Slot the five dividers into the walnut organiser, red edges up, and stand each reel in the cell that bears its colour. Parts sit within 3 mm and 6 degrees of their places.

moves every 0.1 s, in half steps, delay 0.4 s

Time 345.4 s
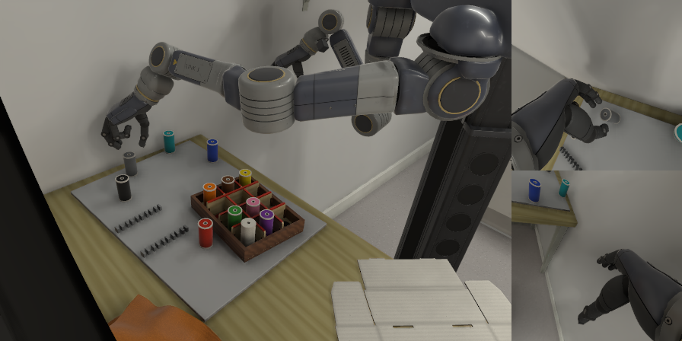C535 R528625549500600500400500505096t515488623i521606624m504606625r487607622l472604602e593635527 L428629467501600500599499511040t515481624i524426625m506426625r490460566l479461560e508571412

L503502499t500496500i500504500m500505500
L502512496t500495500i500505500
L501522494t500495500i500505500m500505500
L500526496t500496500i500505500m500506500
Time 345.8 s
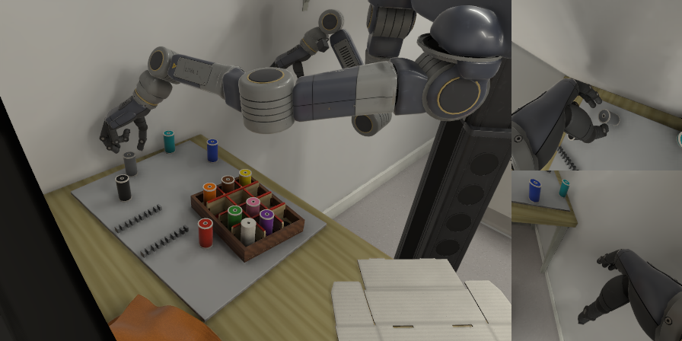C535 R528625549500600500400500505096t515488623i521606624m504606625r487607622l472604602e593635527 L428631467500600500599500512040t515481624i524426625m506426625r490460566l479461560e508571412

L503524499t500496500i500505500m500505500
L503514499t500496500i500505500m500506500
L503504499t500501500i500506500m500501500
Lt500495499i500502499m500503499
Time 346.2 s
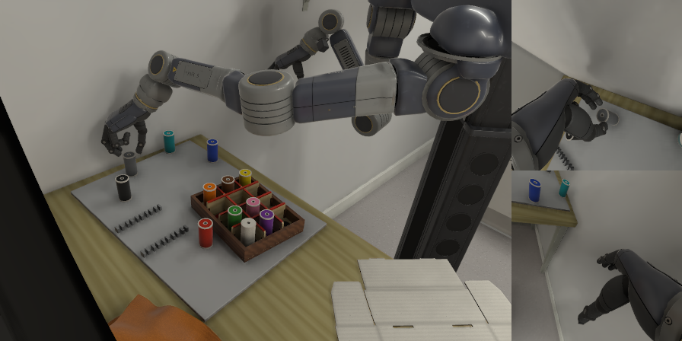C535 R528625549500600500400500505096t515488623i521606624m504606625r487607622l472604602e593635527 L428634466500600500599500512030t515476624i524431625m506431625r490460566l479461560e509573413

Lt501486496i499505498m500506497r500499498l500500498
L503498499t502477493i498508497m499509496r500500497l500500497
L503490499t502477493i498510497m499510496l501500497
L503468497i498511497m499511496r500500497l501500497
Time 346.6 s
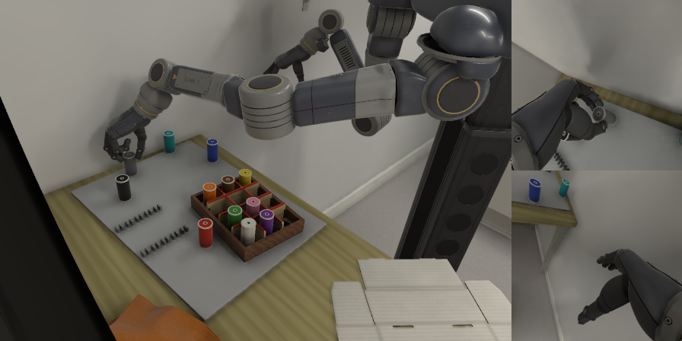C535 R528625549500600500400500505096t515488623i521606624m504606625r487607622l472604602e593635527 L428637466500600500599500512025t515476625i524436626m506435626r490460566l479461560e509574413

L508446492r500500497
L524424484500496500500l500500498e497460466
L543416475500492500500r500500497l500500498e500454450
L568438464500488500500e507466433
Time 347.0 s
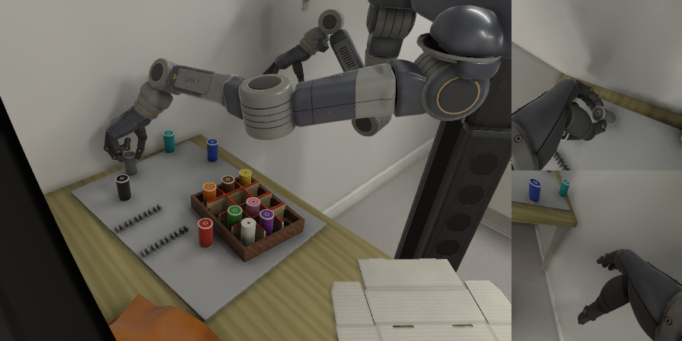C535 R528625549500600500400500505096t515488623i521606624m504606625r487607622l472604602e593635527 L428634466500600500599500512022t515473624i523435625m506436625r490460563l479461557e509573412

L590468454500482500500r500499497l500499498e512480427
Re500500504 L600488450500480500500
L602496450501480498500
L602498450501478498500r500499499l500499499
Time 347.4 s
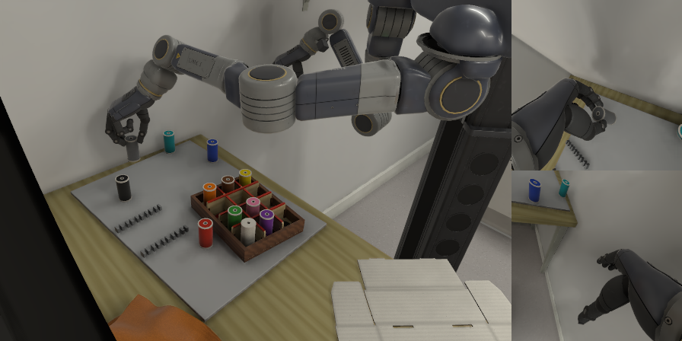C535 R528625549500600500400500505096t515488623i521606624m504606625r487607622l472604602e593635527 L434620463500600500599500516022t515473624i523436625m506436625r490460560l479461554e509565401

L604502451499478497500
L604500451499478497500e522506455
L604500451501478498500r499499499l500499499e523504458
L604502451500480500500e523504462
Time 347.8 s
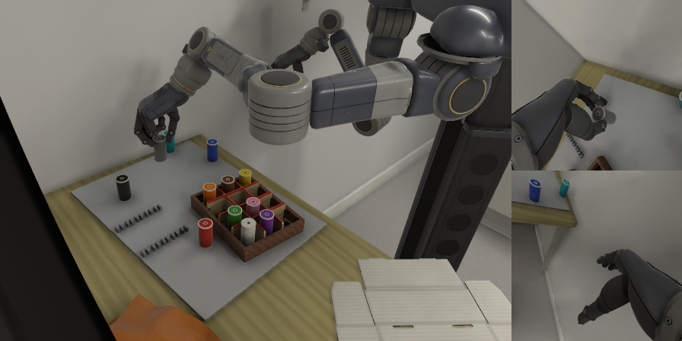C535 R528625549500600500400500505096t515488623i521606624m504606625r487607622l472604602e593635527 L458617451499600500595501533022t515473624i523436625m506436625r490459557l479460552e513564386

L601504452498480499500e520492463
L593510457499478497500e513464475
L579520464499480497500e507444488
L550526476499484497500e501456503
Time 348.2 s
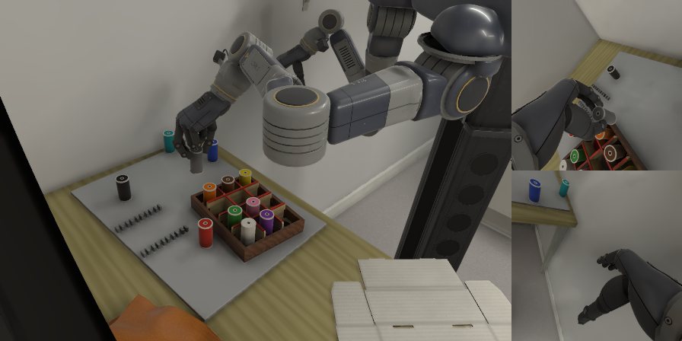C535 R528625549500600500400500505096t515488623i521606624m504606625r487607622l472604602e593635527 L481618440499600500588501547022t515473624i523436625m506436625r490458556l478458551e519565376

Re501500503 L522528490501490498500e497484507
L507518499501496498500
hold
hold
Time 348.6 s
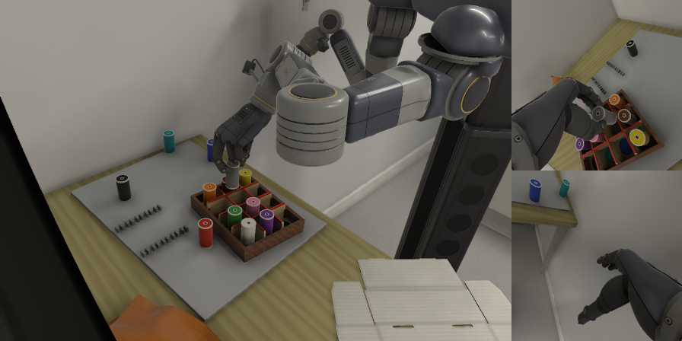C535 R528625549500600500400500505096t515488623i521606624m504606625r487607622l472604602e593635528 L497621433499600500581501559022t515473624i523436625m506436625r490458556l478458551e521556372

hold
L503520499
L502542496
L501548498
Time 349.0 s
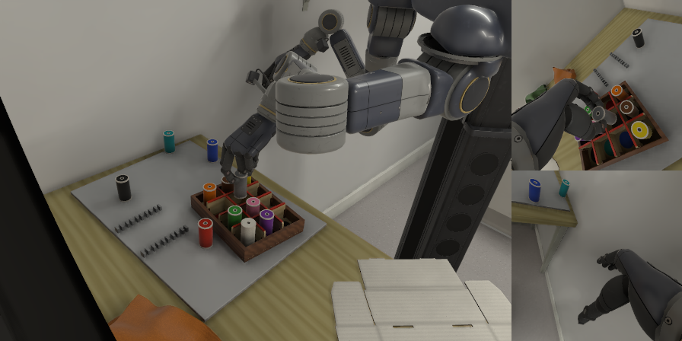C535 R528625549500600500400500505096t515488623i521606624m504606625r487607622l472604602e593635527 L497624432500600500580500560022t515473624i523436625m506436625r490458556l478458551e520556373

L501540498501500503500e498520506
L502526501e497510507
L503514499
Lt501478493r500499499
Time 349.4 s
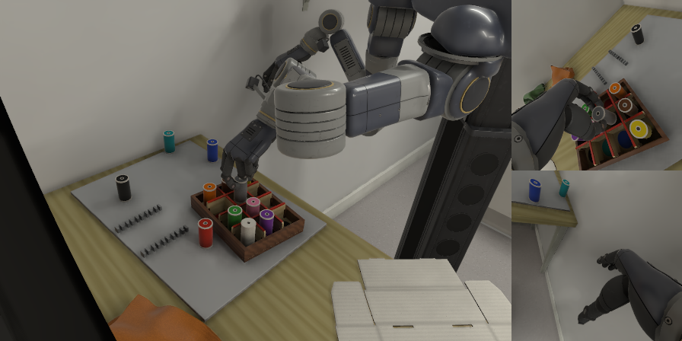C535 R528625549500600500400500505096t515488623i521606624m504606625r487607622l472604602e593635527 L497630432500600500580500560022t515473624i523436625m506436625r490458556l478458551e520561373

hold
hold
L502502501t500484496i499509498m500508497
Lt500494499i500503499m500503499
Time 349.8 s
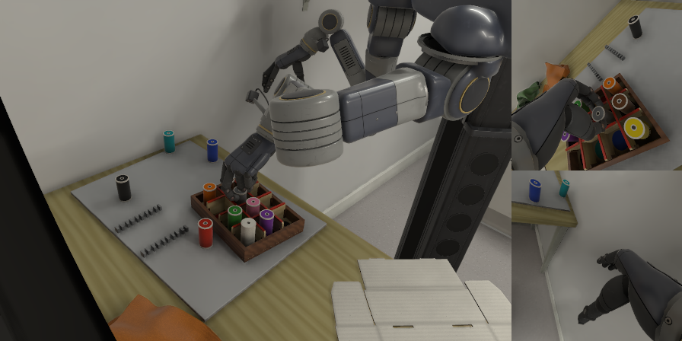C535 R528625549500600500400500505096t515488623i521606624m504606625r487607622l472604602e593635527 L497635432499600501580500560022t515473624i523436625m506436625r490458556l478458551e520562374

Lt500501500i500499500m500499500
Lt500502500i500498500m500498500
L503500499t500503500i500496500m500497500
L502492501t500504500i500496500m500496500
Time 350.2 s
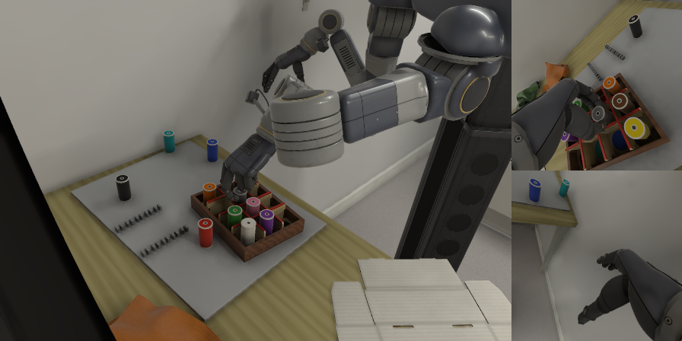C535 R528625549500600500400500505096t515488623i521606624m504606625r487607622l472604602e593635527 L497635432499600501580501560022t514473624i523436626m506436625r490457556l478458551e520562374

L500472500t501507500i500492500m500492500r500502504l500502504
L495456507502502501500t501504500i500494500r500501503l500501503
L478458532507506503500r500502507l501502506e494480513
L455466559510508507500r500501504l501500503e482490527
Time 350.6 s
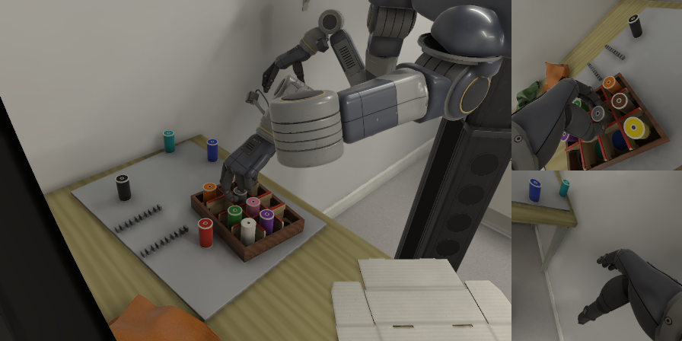C535 R528625549500600500400500505096t515488623i521606624m504606625r487607622l472604602e593635527 L497635432499600501580500560028t514476624i523432626m506433625r490457556l478458551e520562374

L441480577510510507500m501500500l500500503e473502547
L437494582510510507500r500500502l500500502e472508551
L437500582510508507500r500500502e474512554
L437500582510508507500r500500502e475512557
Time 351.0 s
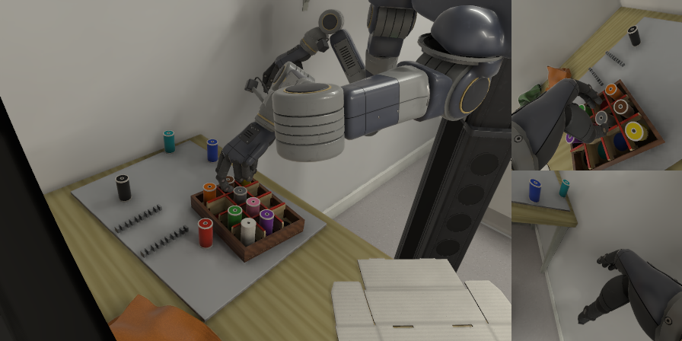C535 R528625549500600500400500505096t515488623i521606624m504606625r487607622l472604602e593635528 L492626439497600505582500557040t515481624i524426626m506426625r490460562l478460556e518559376

L437498582512510507500r500500502l501500501e480512557
L437498582512510507500r500500502e483510556
L437500582510508507500
L437500582510508507500l500501501
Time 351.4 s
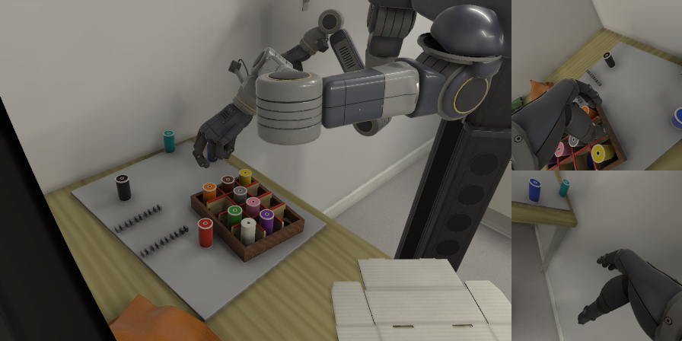C535 R528625549500600500400500505096t515488623i521606624m504606625r487607622l472604602e593635528 L477626457493599513586499552040t515481624i524426626m507426625r490460564l478460558e512561388

L435500581512510507500
L435500579512510507500e493512562
Re498498495 L442508573510508507500e496512564
L452514562510508507500e499520558
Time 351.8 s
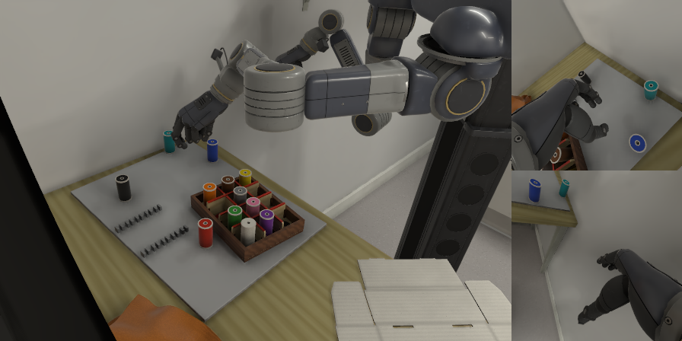C535 R528625549500600500400500505096t515488623i521606624m504606625r487607622l472604602e593635528 L464626474491598520589499546040t515481624i524426626m507426625r490460566l479460559e509564402

L469520537508506506500e502520531
L487524514505504504500
L497516501503502503500
L501504498
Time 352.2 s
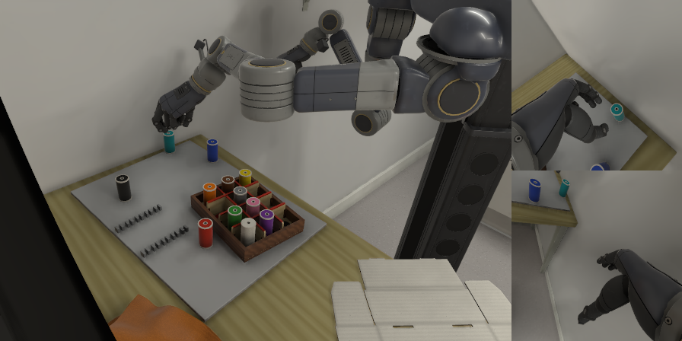C535 R528625549500600500400500505096t515488623i521606624m504606625r487607622l472604602e593635527 L449627493489595529592499539040t515481624i524426626m507426625r490460566l478461560e508567415

hold
hold
hold
hold
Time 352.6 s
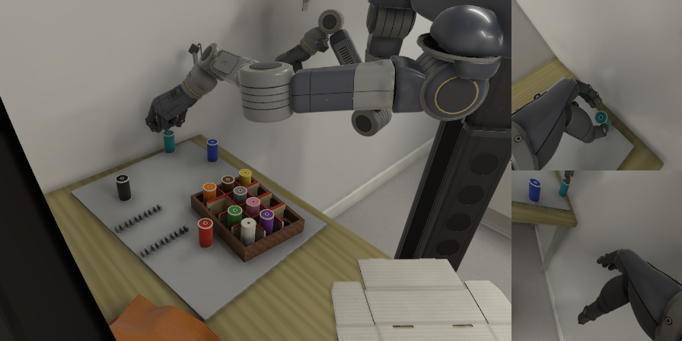C535 R528625549500600500400500505096t515488623i521606624m504606625r487607622l472604602e593635527 L447631495487594532593500537040t515481624i524426626m507426625r490460566l478461560e508569417

L502498496
hold
L503498497
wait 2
L503510499t500496500i500505500m500505500
L503524497
L503526497t500496500i500505500m500505500
L501522498t500496500i500506500m500505500
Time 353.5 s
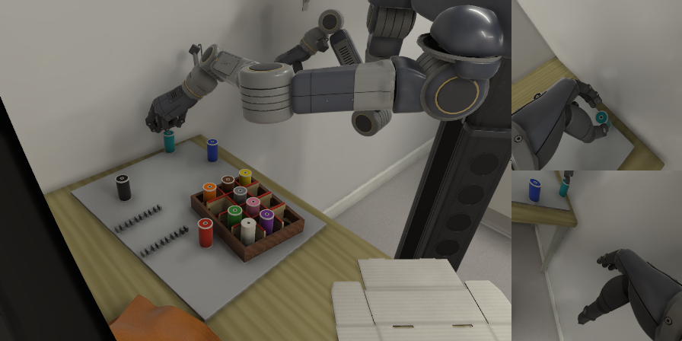C535 R528625549500600500400500505096t515488623i521606624m504606625r487607622l472604602e593635527 L447631495487594532593500538040t515481624i524426626m507426625r490460566l478461560e508569416

L501514498i500505500m500505500
L503506499t500497500i500506500m500505500
L503500499t500501500i500506500m500501500
Lt500497499i500502499m500502499
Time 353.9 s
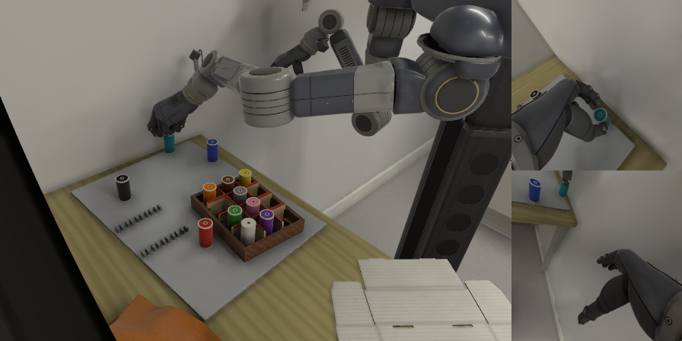C535 R528625549500600500400500505096t515488623i521606624m504606625r487607622l472604602e593635527 L447635495487594532593500538030t515477624i524431626m507431625r490460566l478461560e509572417

L503496499t501487497i499505498m499506497r500500498l501499498
L503490499t502478494i499507497m499509496r500500497
L503470497t501483496i499507498m499507497l501500497e497480497
L506450492t501484496i499508498m500508498r500500497l501500497e496472489
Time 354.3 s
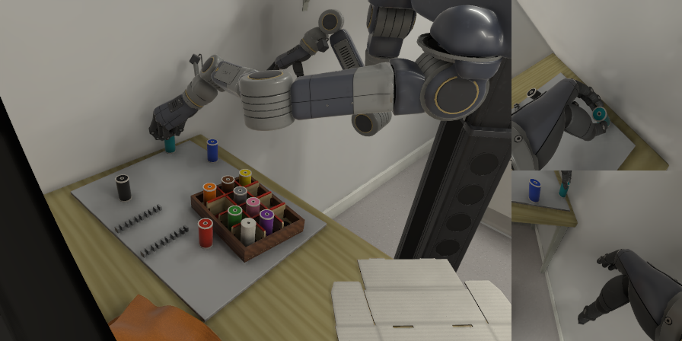C535 R528625549500600500400500505096t515488623i521606624m504606625r487607622l472604602e593635527 L447637495487594532593500538026t515477624i524437626m507435626r490460566l478461560e509573417

Re500500504 L517428481500504500500m500508497r500500497e495462465
L531418468500512500500t501483495r500500497l500500498e498458445
L551438448500522500500t501482495i498509497m500509496r500500497l500500498e506464411
L566466433500530500500t501480494i498510497m500510496l500500498e517476390
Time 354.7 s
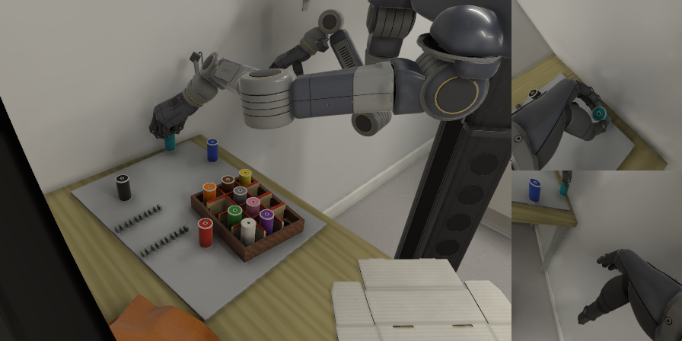C535 R528625549500600500400500505096t515488623i521606624m504606625r487607622l472604602e593635526 L448632495487594532593500537023t516474624i524436625m506435625r490460563l479461557e508569415

L573486427500536500500t501478493i498511496r500499497l500499498
L576496426501538498500l500499498
L576500426501538498500l500499498e548496388
L575500428501538498500r500499498e559490395
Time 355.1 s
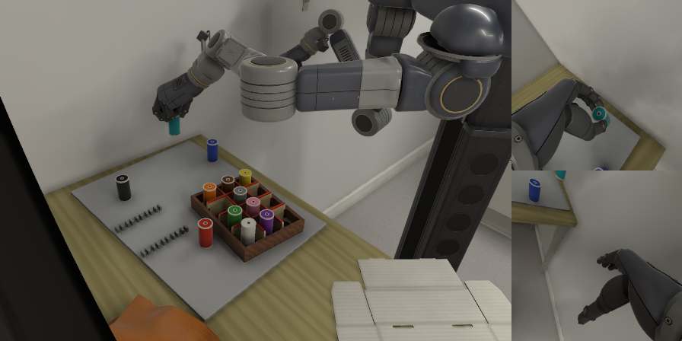C535 R528626549500600500400500505096t515488623i521606624m504606625r487607622l472604602e593635527 L456619486490594533596501526023t516474624i524436625m506436625r490460560l479461554e510562397

L575500428500538500500e569488401
L576500426500536500500e577486407
L575500428501536498500r499498499l500499499e584480416
L575500428501538498500e591474426
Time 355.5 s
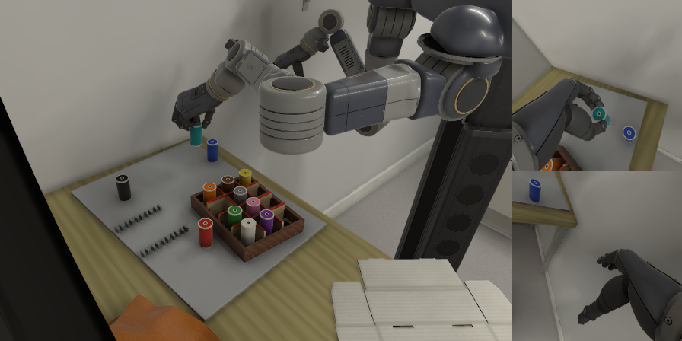C535 R528625549500600500400500505096t515488623i521606624m504606625r487607622l472604602e593635527 L474617468501594534600500495022t515473624i523437625m507436625r490459557l478459552e520560373

L575500428498538499500e597468433
L575500428498536499500e597472446
L574500430501536498500e603496453
L571502431501536498500e604518460
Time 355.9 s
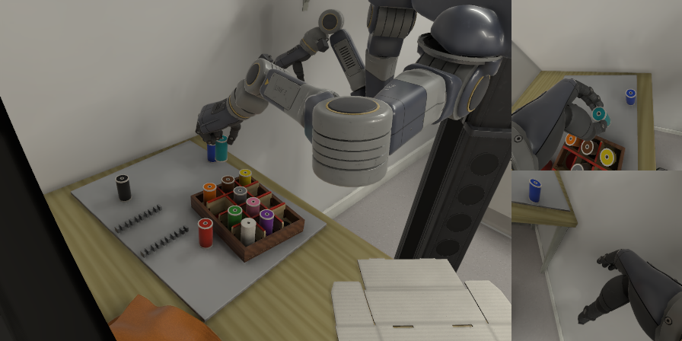C535 R528625549500600500400500505096t515488623i521606624m504606625r487607622l472604602e593635528 L491618452511594533595500468022t515473624i523437625m507436625r490457556l478458551e539556354

L559510443500536500500
L544520458500532500500
L525526478501522498500
L509524493500514500500
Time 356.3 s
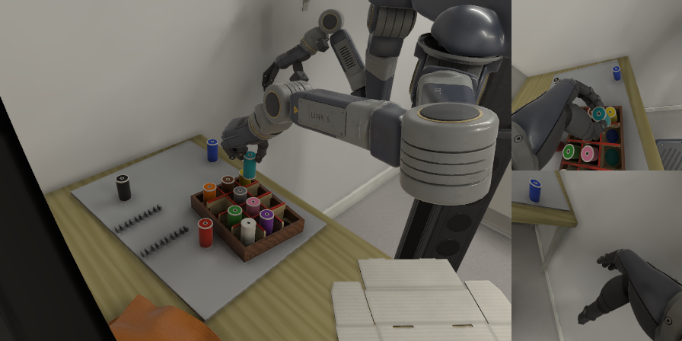C535 R528625549500600500400500505096t515488623i521606624m504606625r487607622l472604602e593635528 L506618438518594529584500446022t515473624i523437625m507436625r490457556l478458551e562554343

L504514500498508499500
hold
hold
hold
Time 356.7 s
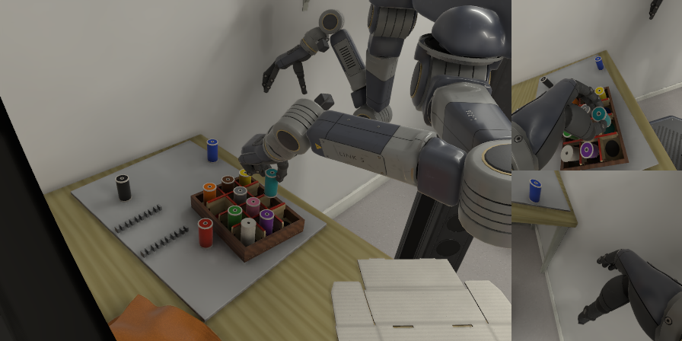C535 R528625549500600500400500505096t515488623i521606624m504606625r487607622l472604602e593635528 L514623430523594525571501430022t515473624i523437625m507436625r490457556l478458551e571564340

hold
hold
L499498502
hold
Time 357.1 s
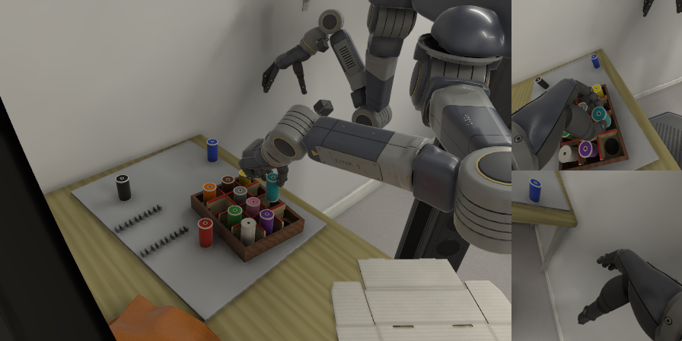C535 R528625549500600500400500505096t515488623i521606624m504606625r487607622l472604602e593635527 L514623430524594524570500429022t515473624i523437625m507436625r490457556l478458551e570564341

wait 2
L501520503497500503500
L501542503491500505500e481498505
L501546503e483506504
L502540501e489514504
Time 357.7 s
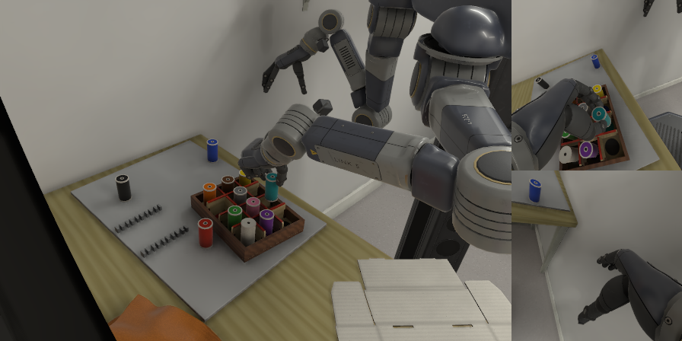C535 R528625549500600500400500505096t515488623i521606624m504606625r487607622l472604602e593635527 L514623430524594524570500429022t515473624i523437625m507436625r490457556l478458551e570564341

L504528502
L502514501
L502504501
hold
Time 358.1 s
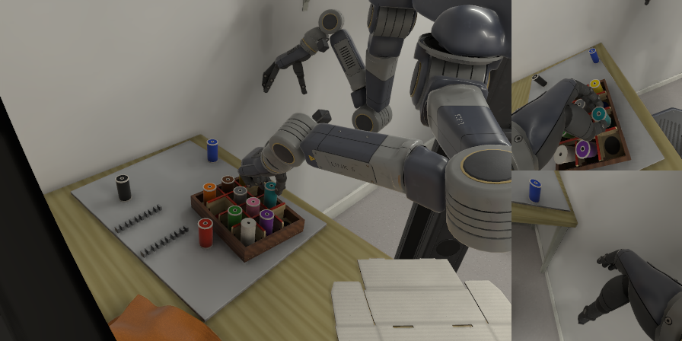C535 R528625549500600500400500505096t515488623i521606624m504606625r487607622l472604602e593635528 L513633430523595520570498429022t515473624i523437625m507436625r490457556l478458551e567565341

hold
L502500501t500489497i499505498m500505498
L502502501t499500500i500501500m500501500
Lt500502500i500499500m500499500
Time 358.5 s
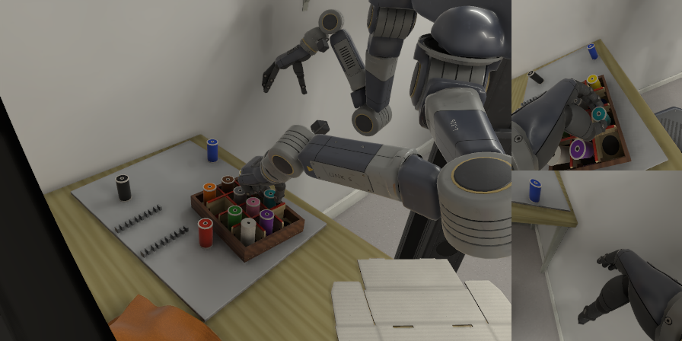C535 R528625549500600500400500505096t515488623i521606624m504606625r487607622l472604602e593635528 L514635430522595520570499429022t515473624i523437625m507436625r490457556l478458551e566566341

Lt500503500i500497500m500497500
L503498499t500503500i500496500m500496500
L503490499t500506500i500491500m500491500r500501502l500501501
L500474500497496501500t500504500m500493500r501503503l501503503
L494460498495492502500r500502506l501502505
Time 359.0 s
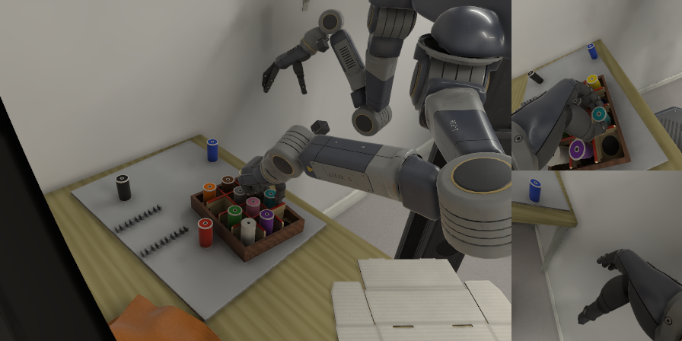C535 R528625549500600500400500505096t515488623i521606624m504606625r487607622l472604602e593635528 L514635430522595520570499429028t515477624i524434625m507433625r490457556l478458551e566567341

L475458483491484505500r500501504
L452466464487474510500r500500503
L432480451484470511500r500500502l500499503e490454502
L422492444484470511500r500500502e479466508
